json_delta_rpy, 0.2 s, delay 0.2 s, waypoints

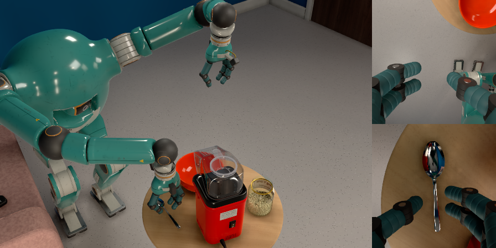R 640 68 39, -6 0 -100, 0 100 0, 26, tips 0 -22 145, 12 21 147, -12 21 147. L 485 373 296, -12 -1 -99, 0 -100 1, 30, tips 0 24 145, 12 -23 146, -12 -23 146. Camera 1370 -345 1024, -65 44 -62, 57 82 -2

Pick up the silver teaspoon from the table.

{"right": {"position": {"x": -1.4, "y": 0.0, "z": -12.9}, "grip": 0.20, "thumb": {"thumb_x": 0.0, "thumb_y": 0.4, "thumb_z": -0.6}, "index": {"index_x": 0.0, "index_y": 0.2, "index_z": -0.1}, "middle": {"middle_x": 0.0, "middle_y": 0.2, "middle_z": -0.1}}, "left": {"position": {"x": 0.3, "y": 0.3, "z": -0.6}, "rotation": {"roll": -0.1, "pitch": -0.4, "yaw": 0.0}, "thumb": {"thumb_x": 0.0, "thumb_y": 0.3, "thumb_z": 0.1}, "index": {"index_x": 0.0, "index_y": -0.4, "index_z": 0.1}, "middle": {"middle_x": 0.0, "middle_y": -0.4, "middle_z": 0.1}}}
